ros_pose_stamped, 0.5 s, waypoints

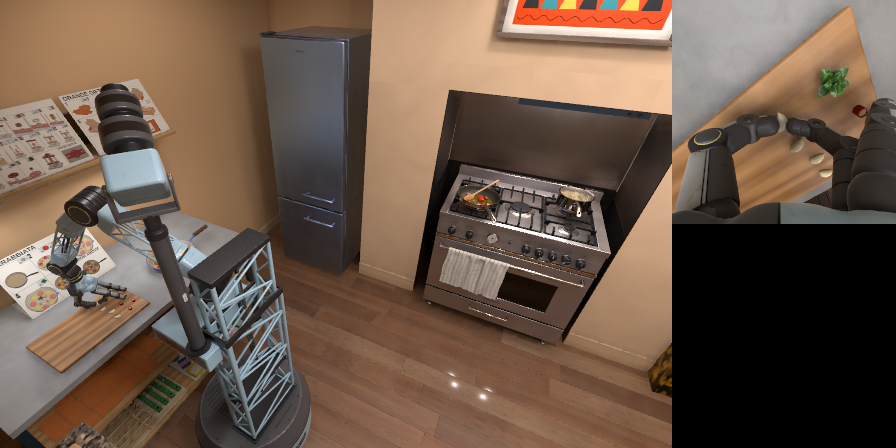R 682 212 25, -9 -12 -99, -59 -79 16, 7, tips 0 -18 158, 30 116 164, 0 12 160, -30 117 163. Base. Camera -881 619 1288, 41 -71 -57, -87 -50 0
pose: {position: {x: 0.6817, y: 0.2119, z: 0.0245}, orientation: {x: 0.947, y: -0.313, z: -0.025, w: 0.074}}
gripper: {position: 0.0071}
thumb: {thumb_x: 0.0000, thumb_y: -0.0180, thumb_z: 0.1582}
index: {index_x: 0.0303, index_y: 0.1164, index_z: 0.1641}
middle: {middle_x: 0.0000, middle_y: 0.0124, middle_z: 0.1596}
ring: {ring_x: -0.0303, ring_y: 0.1166, ring_z: 0.1633}
base: {forward: 0.0000, left: 0.0000, turn_left: 0.000}

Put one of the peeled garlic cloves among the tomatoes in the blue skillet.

pose: {position: {x: 0.6781, y: 0.1802, z: 0.0429}, orientation: {x: 0.947, y: -0.313, z: -0.025, w: 0.074}}
gripper: {position: 0.0055}
thumb: {thumb_x: 0.0000, thumb_y: -0.0166, thumb_z: 0.1579}
index: {index_x: 0.0303, index_y: 0.1195, index_z: 0.1614}
middle: {middle_x: 0.0000, middle_y: 0.0107, middle_z: 0.1587}
ring: {ring_x: -0.0303, ring_y: 0.1162, ring_z: 0.1636}
